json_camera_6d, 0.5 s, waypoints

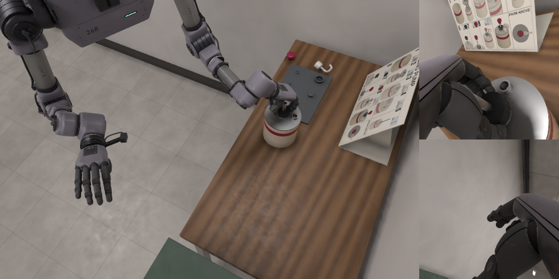R -252 140 846, 21 98 -7, 19 -11 -97, 96, tips 15 -12 123, 26 105 124, 5 106 125, -16 106 122, -40 102 103. L 279 -109 1304, 7 52 85, -91 37 -15, 45, tips 15 -17 125, 23 -78 125, 5 -77 126, -11 -40 66, -27 -37 59. Base. Camera 1240, -7 -52 -85
{"right": {"position": [-0.252, 0.140, 0.846], "rotation": [0.959, -0.186, 0.212, 0.194, -0.111, -0.975], "gripper": 0.096, "thumb": [0.015, -0.012, 0.123], "index": [0.026, 0.105, 0.124], "middle": [0.005, 0.106, 0.125], "ring": [-0.016, 0.106, 0.122], "little": [-0.040, 0.102, 0.103]}, "left": {"position": [0.279, -0.109, 1.304], "rotation": [0.398, 0.767, -0.504, -0.915, 0.373, -0.155], "gripper": 0.045, "thumb": [0.015, -0.017, 0.125], "index": [0.023, -0.078, 0.125], "middle": [0.005, -0.077, 0.126], "ring": [-0.011, -0.040, 0.066], "little": [-0.027, -0.037, 0.059]}, "base": [0.000, 0.000, 0.000]}

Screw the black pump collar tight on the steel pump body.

{"right": {"position": [-0.252, 0.140, 0.847], "rotation": [0.960, -0.185, 0.209, 0.191, -0.111, -0.975], "gripper": 0.096, "thumb": [0.015, -0.012, 0.123], "index": [0.026, 0.105, 0.124], "middle": [0.005, 0.106, 0.125], "ring": [-0.016, 0.106, 0.122], "little": [-0.040, 0.102, 0.103]}, "left": {"position": [0.277, -0.106, 1.311], "rotation": [-0.494, 0.756, -0.430, -0.867, -0.392, 0.308], "gripper": 0.026, "thumb": [0.019, -0.060, 0.109], "index": [0.021, -0.054, 0.120], "middle": [0.005, -0.054, 0.118], "ring": [-0.011, -0.040, 0.060], "little": [-0.027, -0.037, 0.055]}, "base": [0.000, 0.000, 0.000]}
